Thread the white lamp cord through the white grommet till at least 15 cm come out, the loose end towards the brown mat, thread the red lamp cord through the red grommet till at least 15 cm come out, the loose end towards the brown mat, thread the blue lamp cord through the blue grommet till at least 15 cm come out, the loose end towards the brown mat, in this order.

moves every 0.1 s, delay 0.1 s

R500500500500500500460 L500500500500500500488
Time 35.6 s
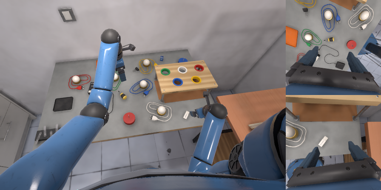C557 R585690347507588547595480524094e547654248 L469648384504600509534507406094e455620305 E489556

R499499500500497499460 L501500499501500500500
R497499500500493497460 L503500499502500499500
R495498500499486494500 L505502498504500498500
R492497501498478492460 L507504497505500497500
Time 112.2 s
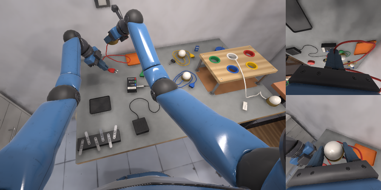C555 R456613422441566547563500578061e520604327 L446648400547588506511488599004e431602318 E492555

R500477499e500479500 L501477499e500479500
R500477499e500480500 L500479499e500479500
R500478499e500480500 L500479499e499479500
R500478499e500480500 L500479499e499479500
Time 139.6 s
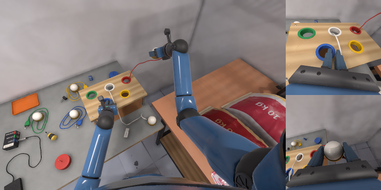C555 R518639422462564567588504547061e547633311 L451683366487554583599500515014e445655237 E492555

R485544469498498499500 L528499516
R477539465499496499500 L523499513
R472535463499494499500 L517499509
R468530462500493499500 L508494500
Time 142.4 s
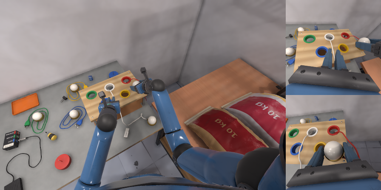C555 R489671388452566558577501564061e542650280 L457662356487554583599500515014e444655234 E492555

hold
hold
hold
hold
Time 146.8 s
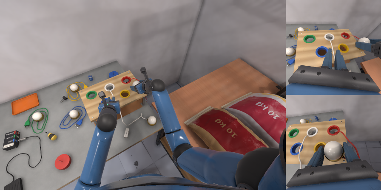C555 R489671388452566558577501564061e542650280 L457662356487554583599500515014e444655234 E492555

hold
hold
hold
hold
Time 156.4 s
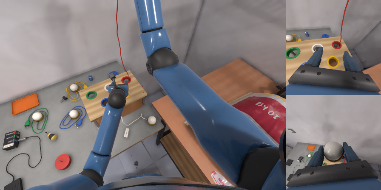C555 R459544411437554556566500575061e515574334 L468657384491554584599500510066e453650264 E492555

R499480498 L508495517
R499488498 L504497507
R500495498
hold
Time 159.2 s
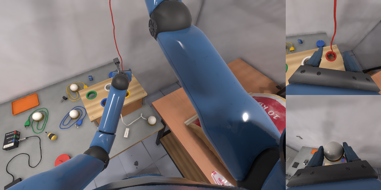C555 R458513412435551556566501575061e516546334 L471653400493553585600500508066e455645276 E492555

hold
hold
hold
hold
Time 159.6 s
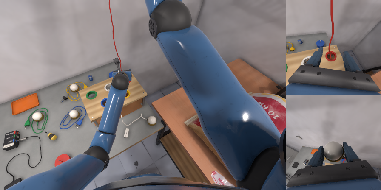C555 R458513412435551556566501575061e516546333 L471653400493553584600500508066e455645276 E492555

hold
hold
hold
hold
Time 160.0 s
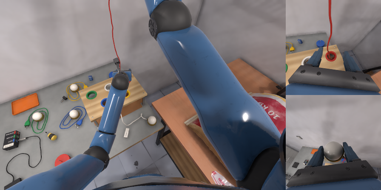C555 R458513412435551556566501575061e516546333 L471653400493553584600500508066e455645276 E492555

hold
hold
hold
hold
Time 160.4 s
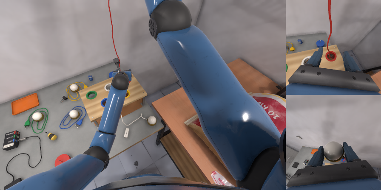C555 R458513412435551556566501575061e516546334 L471653400493553584600500508066e455645276 E492555

hold
hold
hold
R501498494501496501500
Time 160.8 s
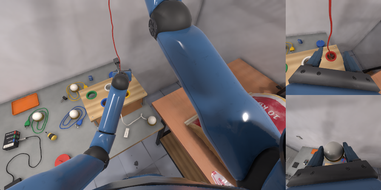C555 R458513412435551556566501575061e516546333 L471653400493553584600500508066e455645276 E492555

R502497489502491502500
R503496483503485503500
R504495477503479505500
R507495473503476506500
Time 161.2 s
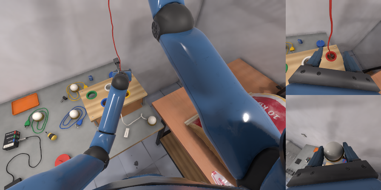C555 R459512408427548549555500583061e519548335 L471653400493553584600500508066e455645276 E492555

R508496471503475506500
R508497470502475507500
R509498470502474507500
R510498470501474508500
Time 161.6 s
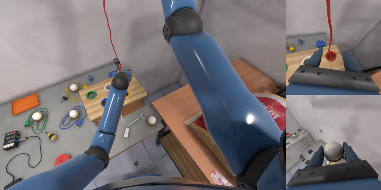C555 R462511394409538516517500598061e529553339 L471653400493553584600500508066e455645276 E492555

R511498470500474508500
R512499471499474507500
R513499471499475507500
R514500472498476507500
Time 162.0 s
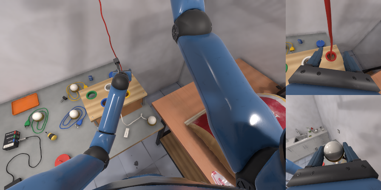C555 R467511382406527480479500598061e533553340 L471653400493553584600500508066e455645276 E492555

R512501475498477507500
R509500481498482505500
R506499487498488503500
R503499492499494502500
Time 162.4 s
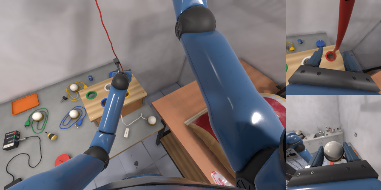C555 R472511373414519452451500587061e534551340 L471653400493553584600500508066e455645276 E492555

hold
hold
hold
hold
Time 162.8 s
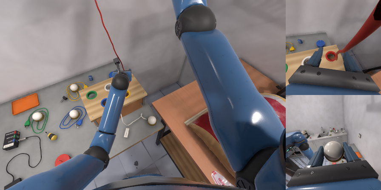C555 R472511372416517449449500586061e534551340 L471653400493553584600500508066e455645276 E492555

hold
hold
R500498498
hold
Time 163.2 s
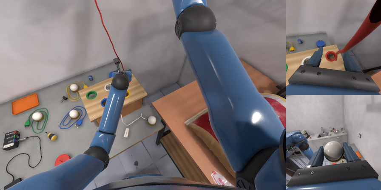C555 R472511372416518449449500586061e534551340 L471653400493553584600500508066e455645276 E492555

hold
hold
R500499499 L503504501500500500494
L506510503500500500460
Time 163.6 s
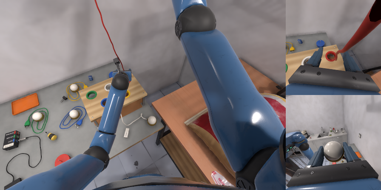C555 R472511372416518449449500586061e534551340 L471654400493553585600500508066e455645276 E492555

L508512503500500500460
L507511502500500500460
L504507501500500500460
L501502500500500500470
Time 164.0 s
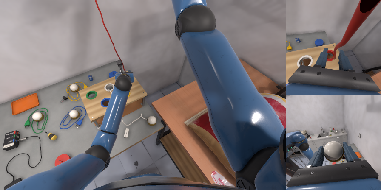C555 R472511372416517449449500586061e534551340 L474659402493553584600500508026e456645277 E492555

hold
R500500498 L500500500
R500507498 L499507503
R500517499 L497516507
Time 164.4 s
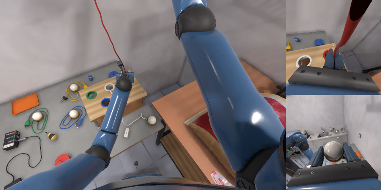C555 R472512372416518449449500586061e534553341 L474659402493553584600500508008e456645277 E492555

R501527500 L496525512
R501534501 L495531516
R500537501 L495533518
R500536499 L495533517
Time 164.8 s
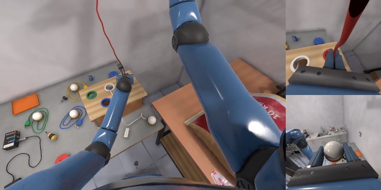C555 R472525372415517450449500586061e534568341 L472671408493553584600500508008e456642282 E492555

R500529498 L496527513
R501521498 L497519508500500500518
R501510498 L499509504
R500502498 L500502500
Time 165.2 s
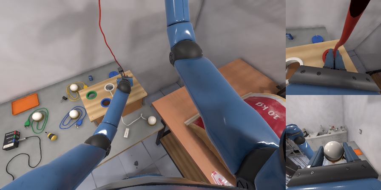C555 R472537372416517449449500586061e534577340 L470682414493553584600500508008e456639287 E492555

L500499499
hold
hold
L500499498500500500540
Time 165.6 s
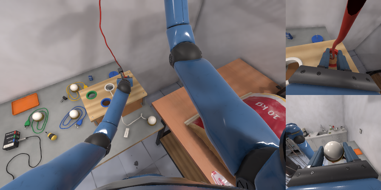C555 R472537372416518449449500586061e534577340 L470682414493553584600500508026e456639287 E492555

L501498491
L501497482
L501493469
L501486461
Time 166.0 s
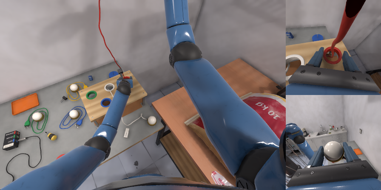C555 R472537372416517449449500586061e534577340 L470682408493553584600500508066e455644278 E492555

L501470471
L501455487
L501450498
L500454502
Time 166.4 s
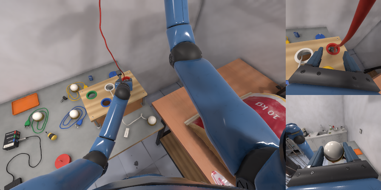C555 R472537372416518449449500586061e534577341 L471667399493553584600500508066e455647273 E492555

L500464503
L500475502
L500487500
hold
